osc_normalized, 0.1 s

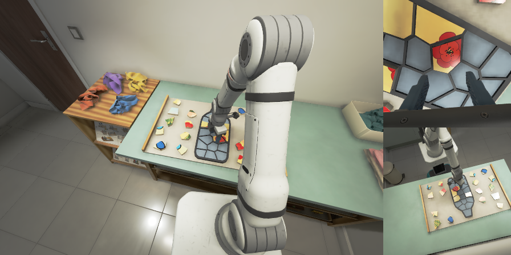R 476 72 71, 1 0 -100, -92 -40 -1, 57. Base. Camera -1 156 739, 62 5 -79, 9 -100 0

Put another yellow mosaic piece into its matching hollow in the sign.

[-0.050, 0.128, 0.009, -0.001, -0.001, 0.100, -0.21, 0.000, 0.000, 0.000]
